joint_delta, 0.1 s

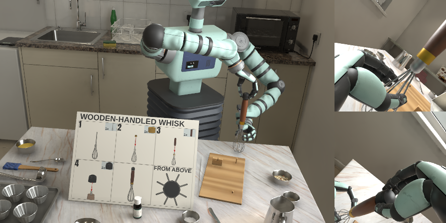R joints 112 52 -89 113 -109 54 -155, 454 11 1067, 0 0 -100, 62 79 0, 19, tips 13 23 104, 18 55 105, 3 55 105. L joints 39 42 -75 107 102 52 4, 461 13 882, 34 -94 -5, -94 -34 -5, 22, tips 13 -19 104, 18 -53 105, 3 -56 105. Torso joints 250. Base. Camera 1472 -874 1582, -81 42 -42, 44 90 5

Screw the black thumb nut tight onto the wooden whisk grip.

R497498498501492499508485t501511497i500495498m500495498 L500500500501500500500485t501486497i499507498m500506497 B500500500
